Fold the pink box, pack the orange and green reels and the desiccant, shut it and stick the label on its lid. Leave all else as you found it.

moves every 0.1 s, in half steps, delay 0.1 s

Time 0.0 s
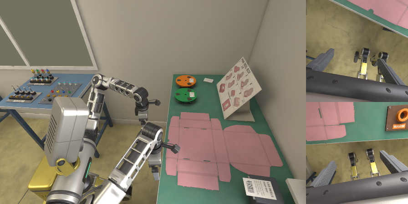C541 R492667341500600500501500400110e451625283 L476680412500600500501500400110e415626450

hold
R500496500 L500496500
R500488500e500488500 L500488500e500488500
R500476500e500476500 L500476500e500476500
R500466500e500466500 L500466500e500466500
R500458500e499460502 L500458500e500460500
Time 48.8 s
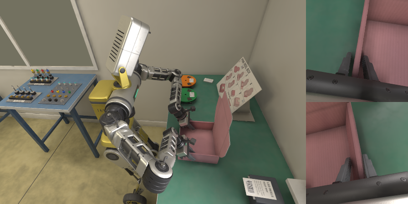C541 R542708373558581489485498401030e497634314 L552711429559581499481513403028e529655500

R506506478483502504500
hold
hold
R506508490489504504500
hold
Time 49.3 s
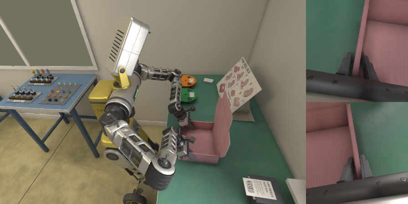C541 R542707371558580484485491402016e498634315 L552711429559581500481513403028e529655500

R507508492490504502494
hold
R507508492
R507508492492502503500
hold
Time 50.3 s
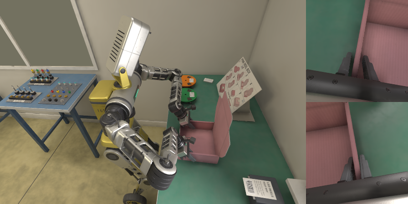C541 R543709370558579482484489402015e499635316 L553707429559581498483509402028e529654501

R503540497 L503428497498508499500e508460509
R503538497 L504454495510516501504
L508456491517524502500
R505534497491500498510 L509446487520528502508
R505534497491500498503 L512438484520530502500
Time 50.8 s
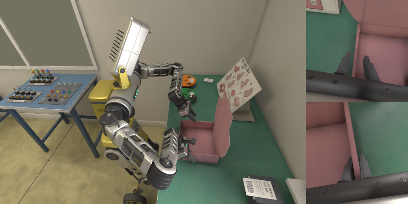C541 R542711370556581482484489402014e499635317 L553688428558581493472512405032e531643503

R505534497493502496503 L512432481520530502508
R507532495 L510428480520530502500
Re511526515 L510428480520528502508e507442477
L510430480520528502500e506444476
L511430478520530502509e503448476
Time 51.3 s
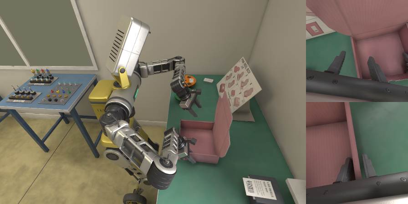C541 R542711371555582482486488402028e499635317 L555669423555583493447528420056e534629498

L513432479520530502500e500450479
L513436479520530502508
L514438481518530500500
R507530495 L517440480518532500500
R507522495 L523444480518532500500
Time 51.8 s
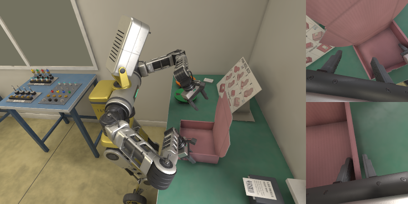C541 R542711371555582482486488402028e499635317 L557650417553585493427541445073e534616492

R507514495 L525448477517530502500
R507512495 L528452477517530502500
L530456478518532500503
L534462477518532500500
L537468476518532500500
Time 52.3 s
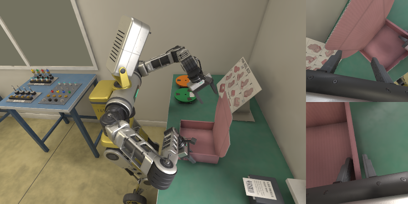C541 R542711370556581482485488402028e499635317 L563635411549587492415547477076e533608485

L540478479517532499500
L537488482516530500500
L529498488513526501500
L525510493511520499500
L529542494505512497500
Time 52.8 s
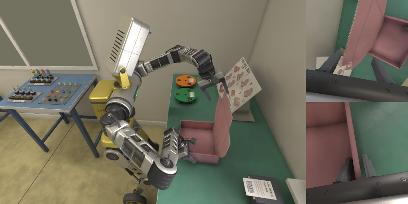C541 R542711370556581481485488402028e499635317 L572629406546588492412547509076e532604477

L535572493500504494464e512532505
L532572496498500487500e510530516
L527552497496500480460
L515532498495500472467
L508522499495498469500
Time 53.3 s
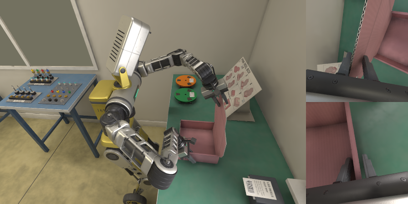C541 R542711370556581481485488402028e499635317 L579642405555583491418555514026e534611479

L508510499493500465500
L511508499492500461500
L515508498492500461500
L515508498493500462500
L514508499493498462500
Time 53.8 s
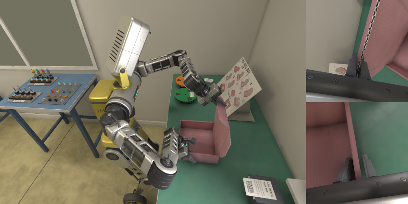C541 R542711370556581481485488402028e499635317 L581645404579560486441580510006e535614484

L511506499493498462500
L508504499494500476500
hold
hold
R505488497501502496500 L503504500501500498540
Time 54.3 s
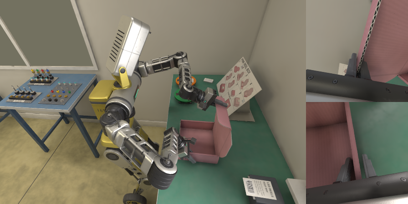C541 R542711370556581481485488402028e499635317 L583645404591539484462592506005e535617484

R506460500507502495500 L500502500500498500540
R507444498508504494500e485468484 L480492504500498500540
R501444498507502495500 L458482508502500501540e496478505
R501448498505500497500 L448478510500500503531
R500446497507502498500 L448480510499500504500
